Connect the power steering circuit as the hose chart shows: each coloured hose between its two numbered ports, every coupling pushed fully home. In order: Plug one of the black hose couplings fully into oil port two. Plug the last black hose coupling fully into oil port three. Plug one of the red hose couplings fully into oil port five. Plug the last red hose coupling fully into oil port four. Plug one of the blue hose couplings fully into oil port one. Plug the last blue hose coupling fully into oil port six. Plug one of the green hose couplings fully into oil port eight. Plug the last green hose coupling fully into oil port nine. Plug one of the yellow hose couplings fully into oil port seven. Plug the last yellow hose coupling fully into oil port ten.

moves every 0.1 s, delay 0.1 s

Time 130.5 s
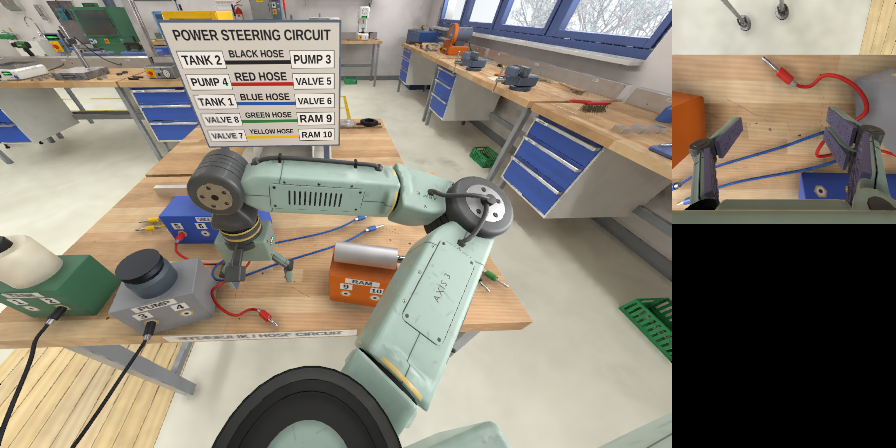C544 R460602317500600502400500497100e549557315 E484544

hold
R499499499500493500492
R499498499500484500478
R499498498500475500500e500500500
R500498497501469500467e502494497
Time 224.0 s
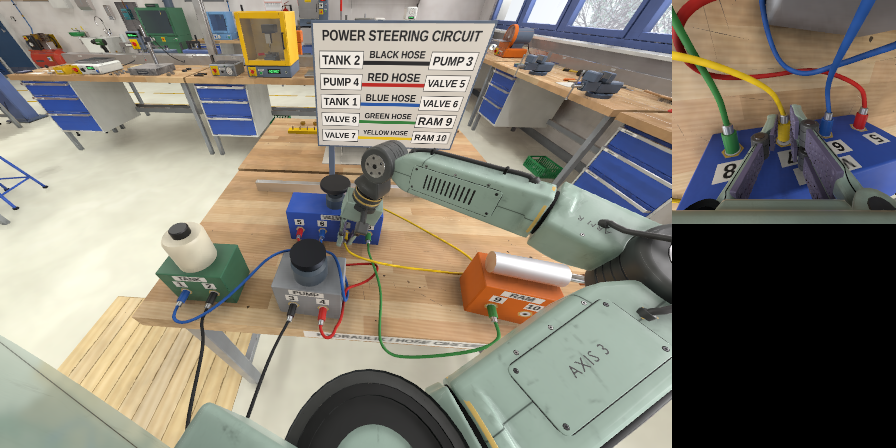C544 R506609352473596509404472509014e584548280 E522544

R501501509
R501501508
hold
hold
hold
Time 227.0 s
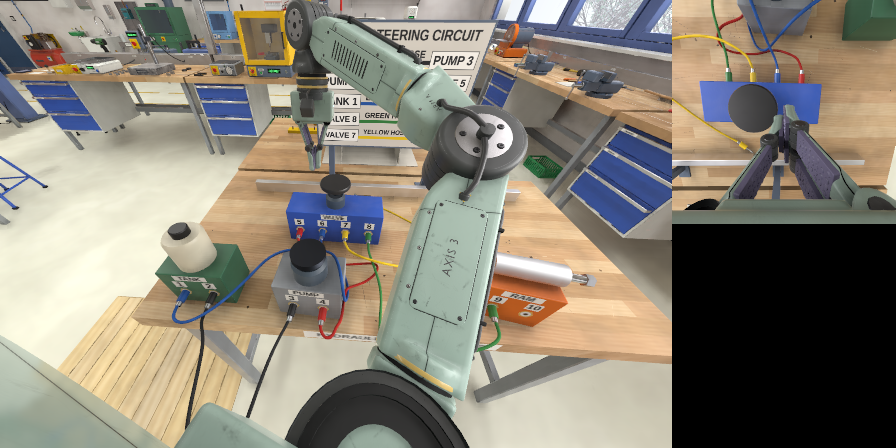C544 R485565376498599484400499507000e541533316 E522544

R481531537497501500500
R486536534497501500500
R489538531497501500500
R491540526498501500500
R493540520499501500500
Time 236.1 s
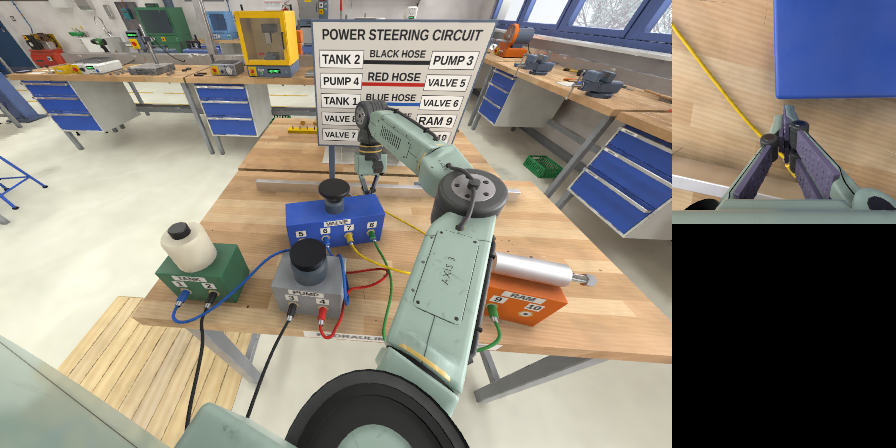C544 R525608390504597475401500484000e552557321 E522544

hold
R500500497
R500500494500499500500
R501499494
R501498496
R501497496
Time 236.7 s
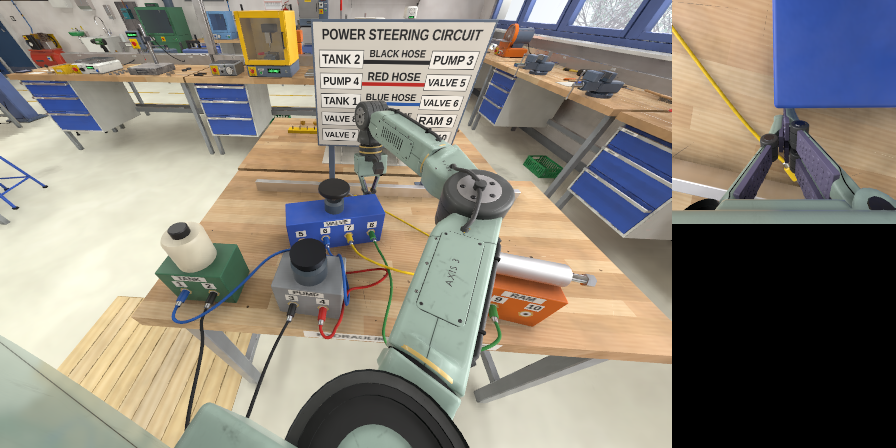C544 R525608389504597475401500483000e554556319 E522544

R501495495
R501494494
R501493493
R502492492
R502492490497501500500
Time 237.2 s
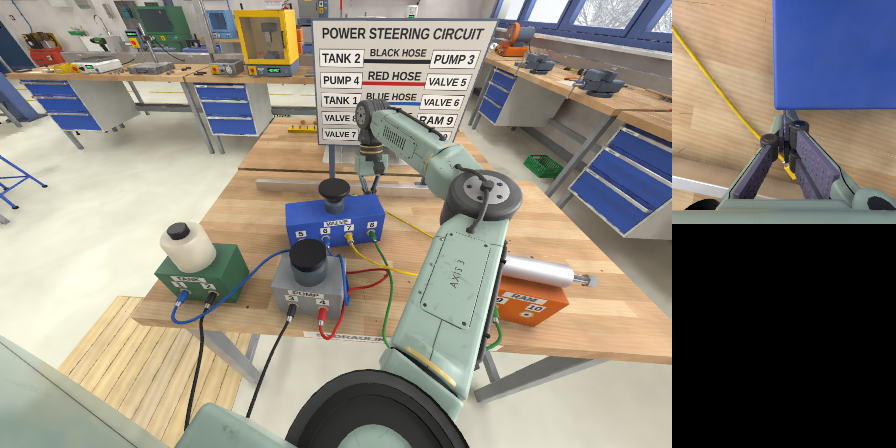C544 R525607388504597477401500483000e555556318 E522544

R503494490497502500500
R503495489497502500500
R503496488497502499500
R504496487497503499500
R504497487496503500500e503496497
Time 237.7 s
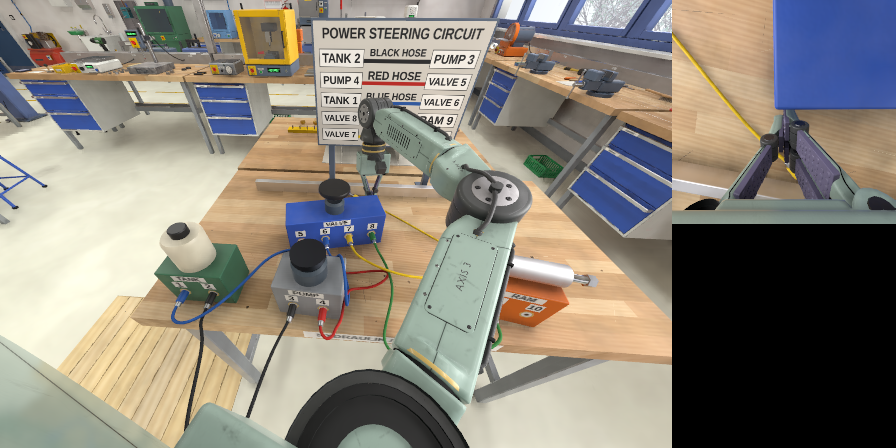C544 R526606386503597477401500487000e557555316 E522544

R504497487496503500500
R504498487496502499500
R504498486496502499500
R504498486497502499500
R504498486497502500500
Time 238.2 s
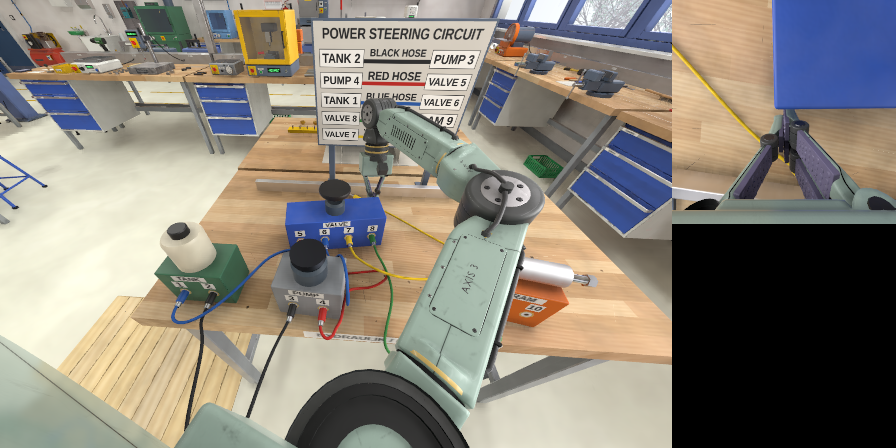C544 R527605384502597477400500492000e559554314 E522544

R504499486496503500500
R504499486496503500500
R503499485496502500500
R503499485496502500500
R503499485496502499500
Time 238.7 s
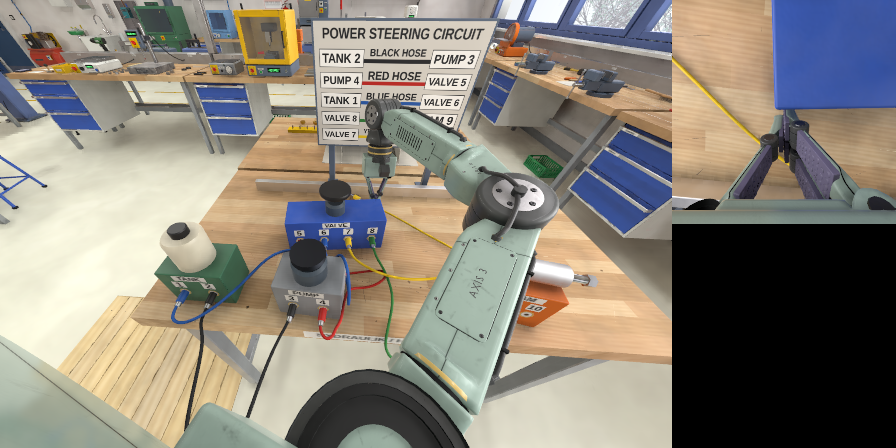C544 R528605382500597477400500497000e562553312 E522544

R503499485496503499500
R503500485496503500500
R503500485496502500500
R503500485496502500500
R502500485497502500500
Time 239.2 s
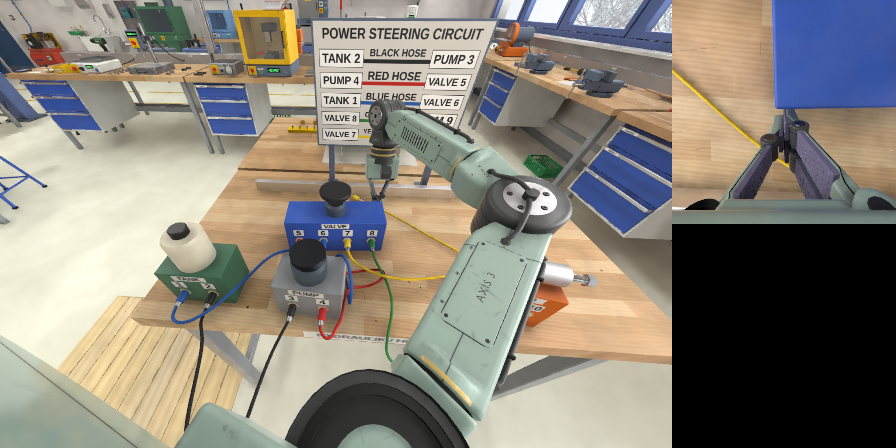C544 R530605379499597477400500503000e564553309 E522544

R502500485497502500500
R502501485496502500500
hold
hold
hold
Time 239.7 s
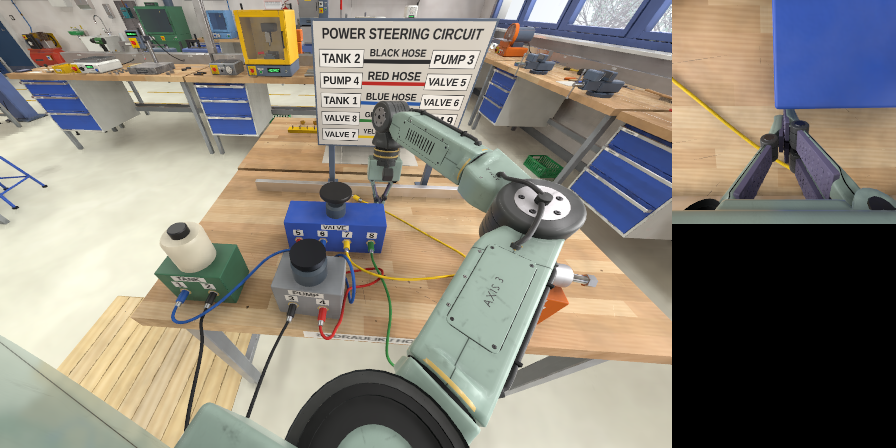C544 R531605377498597477400499508000e567553307 E522544

hold
hold
R500500501498499500500
R500498512499498500514
R498497524502494501508e483500515
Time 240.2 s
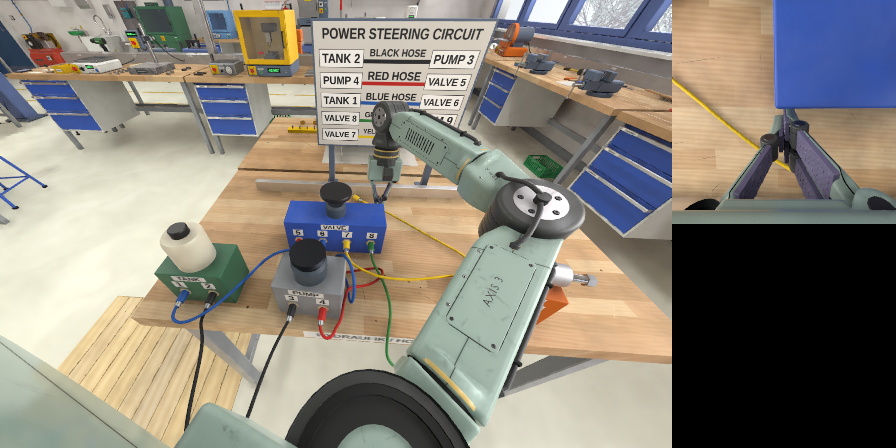C544 R531605377498597476400499507000e566554308 E522544

R495499530505487502515e482500516
R491499531508479502500e484501513
R487499531510473503519e486502510
R485499531511470504500
R486500530511470504515
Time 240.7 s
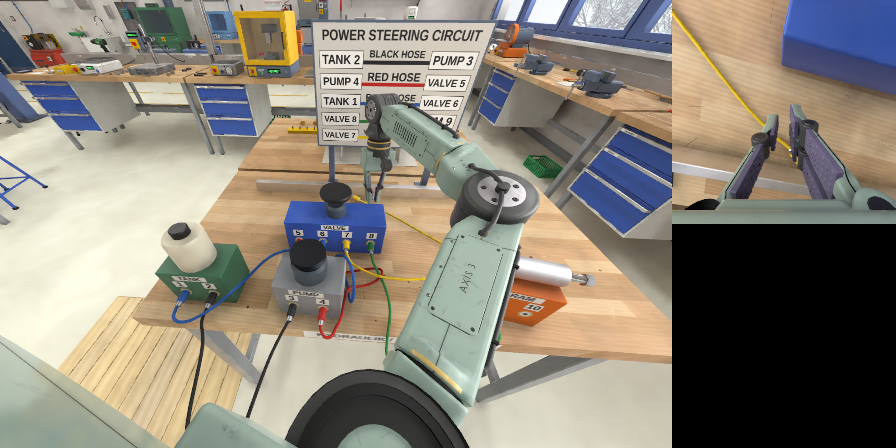C544 R527604392499599486403496478018e557554316 E522544

R488500529511471503500
R490502527510474503500
R494504521508480502500
R498505513506487502500e500501501
R501503507503493501500e501500499
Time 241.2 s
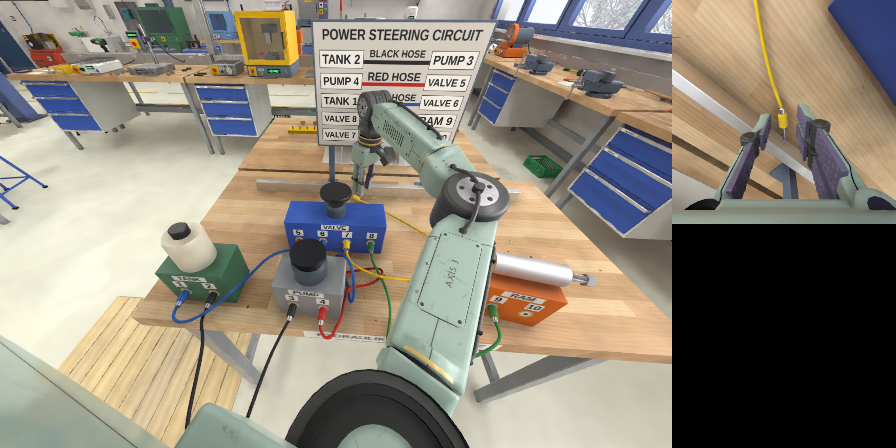C544 R521605406496600502425498434033e552558321 E522544

hold
R499500501501499500500
hold
hold
hold
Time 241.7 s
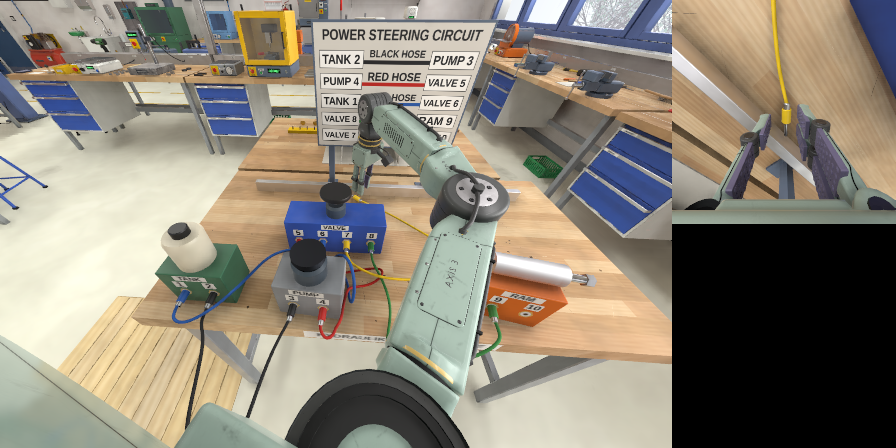C544 R521605408495600505429500429033e553558320 E522544

R498509500500501500500
R495517500500502500500
R496521500
R498522499
R499520499
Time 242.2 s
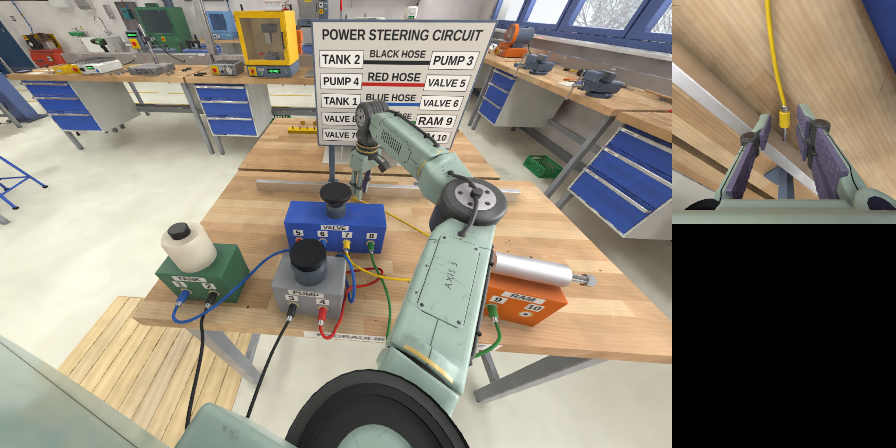C544 R520611408495600505428500430033e553561321 E522544

R499516500
R500509500
hold
R500502500500500500467
hold
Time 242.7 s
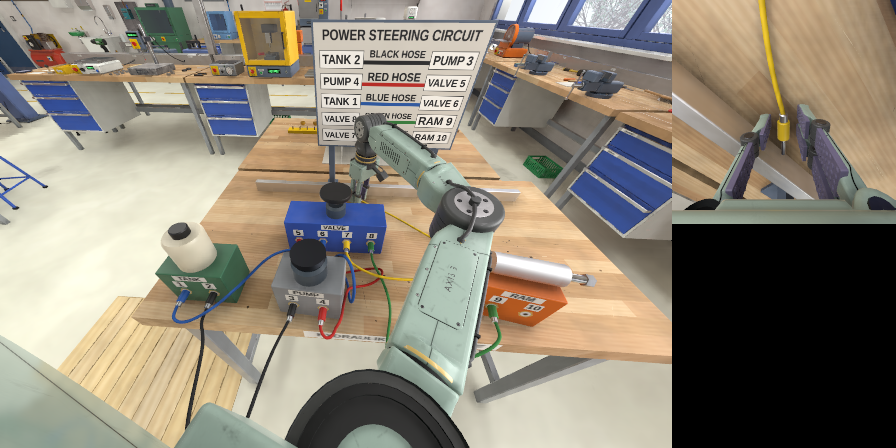C544 R520618408495600505428500431033e555565321 E522544

hold
hold
hold
hold
hold
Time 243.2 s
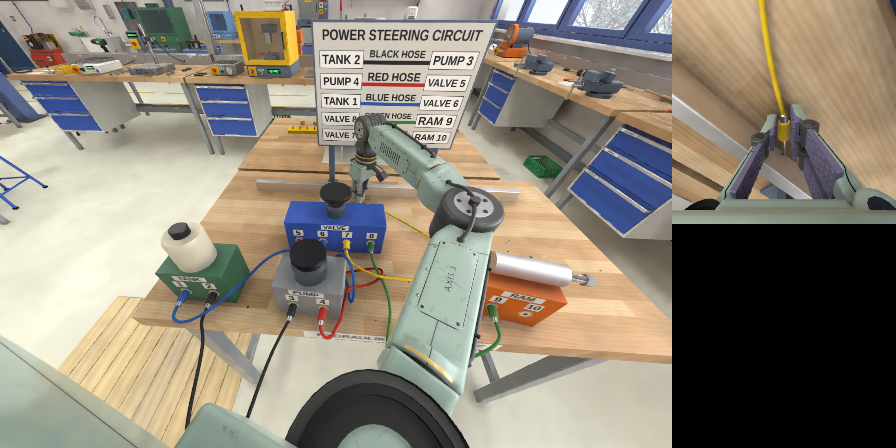C544 R520618408495600505428500431015e554565321 E522544

hold
R501499500e501496498
R503490497e502492498
R507479494500501500500e506488493
R515474487500506500500e513485488
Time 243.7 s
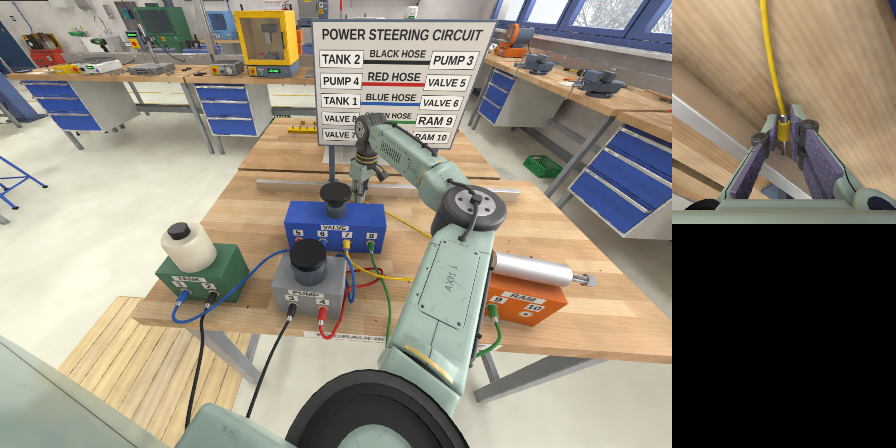C544 R520616407495600505428500431014e555564320 E522544

R522476480500511500500e522486480
R528481476500515501500e527490476
R531485473499518501500e527490474
R532488470499520500500e527489471
R529489469499519500500e525490470
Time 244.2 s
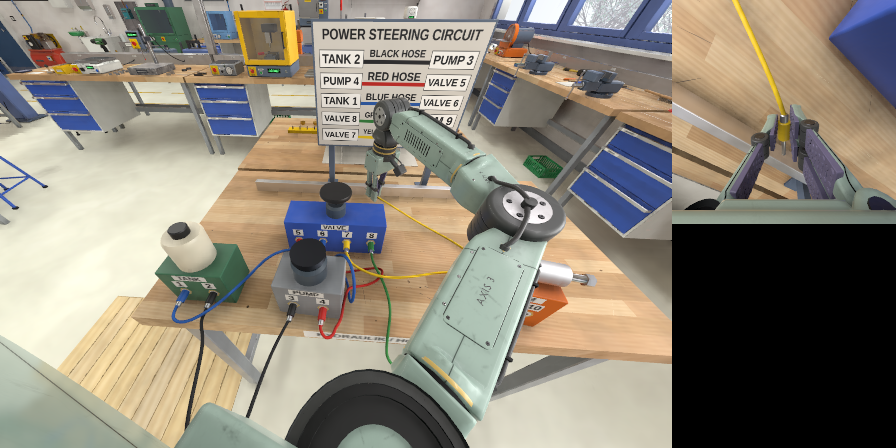C544 R532605397496600507415500448014e567557309 E522544

R525490467499518500500e523491469
R522491462499517500500e523490465
R517493459499515500500e522491463
R512494458499513501500e520493463
R507496457499512501500e517494463
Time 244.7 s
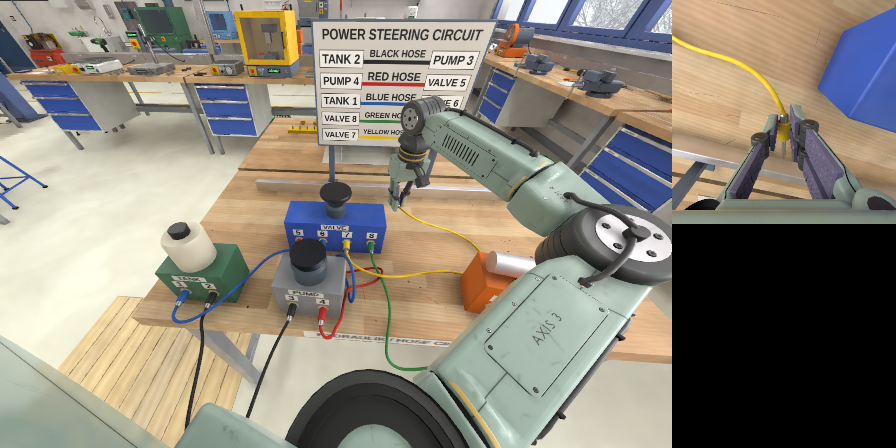C544 R545600378499600508402501478014e580552290 E522544

R505497456499511500500e515494462
R505498455499510500500e513494462
R504497456499510501500e511494462
R504498457499509501500e509495462
R503498458499508500500
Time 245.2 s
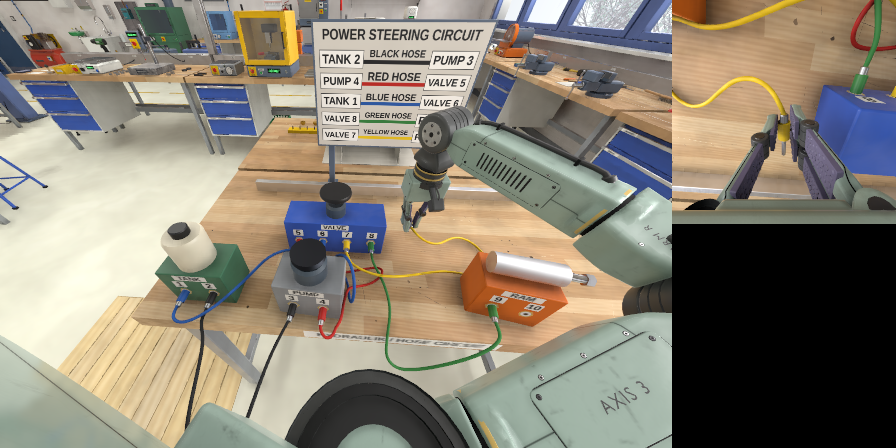C544 R548598354500600508400500499014e588548269 E522544

R503499458499507500500
R502500459499506500500
R502501458499506501500e502499461
R502501460499505501500
R501500460499504500500
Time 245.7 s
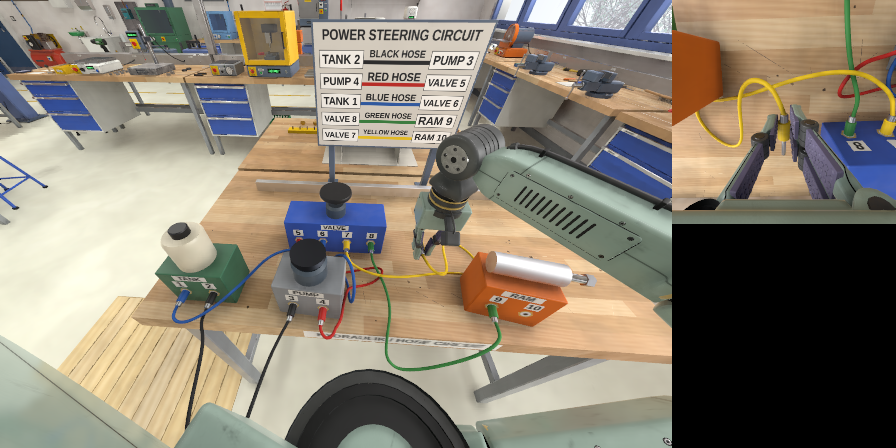C544 R550598331501600508401500512014e591548247 E522544

R501500460499504500500
R501501460499504500500e496505460
R501501461499504501500e493504459
R501501460499505501500
R501501461499504500500
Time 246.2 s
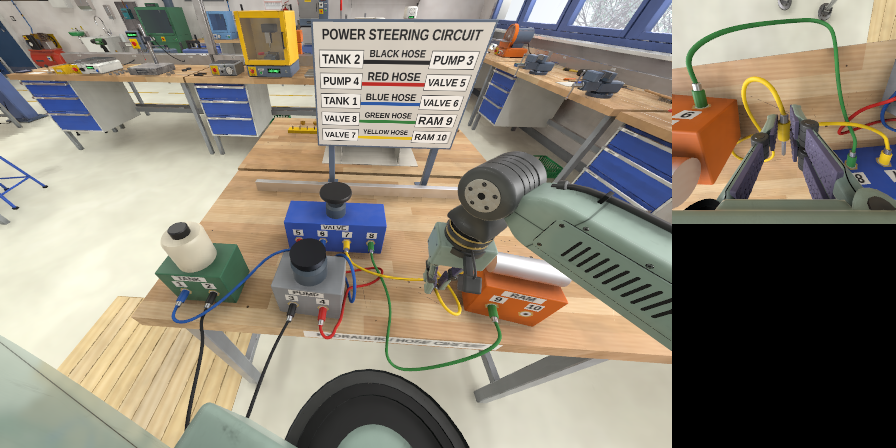C544 R550598310502600507402500520014e589550225 E522544

R501501464500504500500
R501500470499503500500
R501500482
hold
hold
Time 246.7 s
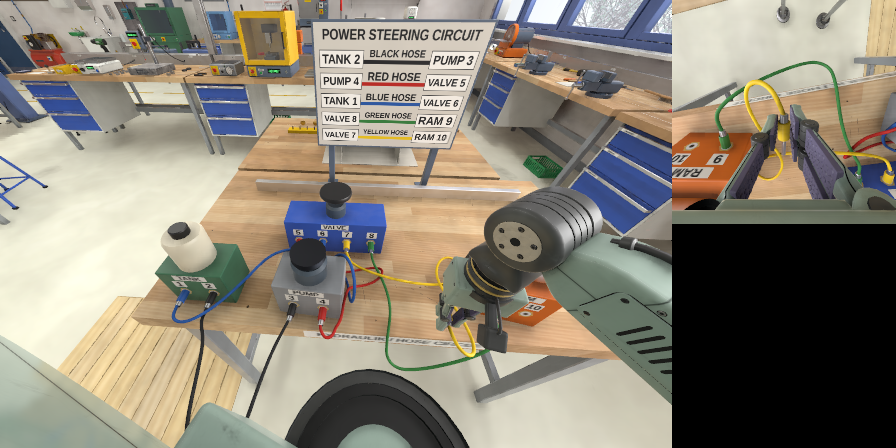C544 R551599293502600507403500526014e585555207 E522544

hold
hold
hold
R511500495
R522500489500501501500e492510479
R529500484
